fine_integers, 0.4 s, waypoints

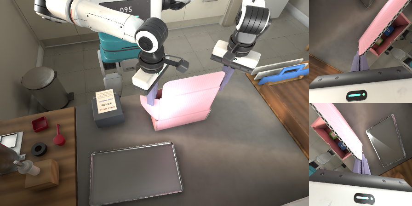R 522 17 963, 1 0 -100, 72 -69 1, 2. L 516 280 964, 1 0 -100, -69 -72 -1, 2. Base. Camera 867 -68 1473, -54 15 -83, 24 97 2
52236,1667,96312,28852,12335,117,186,51625,27962,96373,-29069,11733,-62,186,0,0,0

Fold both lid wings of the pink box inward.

51099,3461,96354,31267,3158,199,0,50609,26176,96383,-31314,2497,-222,32,0,9,-1
